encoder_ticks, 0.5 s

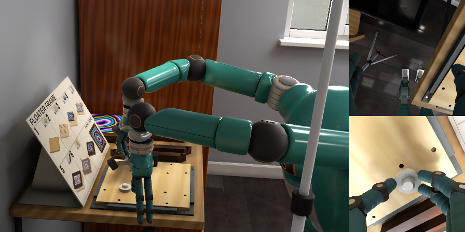R joints 114 61 -84 77 100 -87 90, 605 -233 64, 0 -1 -100, 64 -77 0, 30, tips 0 -24 145, 12 23 146, -12 23 147. L joints 124 39 -90 55 -73 89 -49, 640 100 101, 1 1 -100, 0 -100 -1, 126, tips 0 75 145, 12 -74 147, -12 -74 147. Torso joints 398. Base. Camera 837 1089 736, -25 -90 -36, -97 25 5
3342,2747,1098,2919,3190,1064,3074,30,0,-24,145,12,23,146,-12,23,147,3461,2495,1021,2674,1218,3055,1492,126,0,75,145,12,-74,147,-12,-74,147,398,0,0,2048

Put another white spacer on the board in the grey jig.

3335,2718,1094,2905,3183,1078,3087,15,0,-8,140,12,11,143,-12,11,143,3461,2496,1022,2675,1218,3055,1493,126,0,75,145,12,-74,147,-12,-74,147,398,0,0,2048
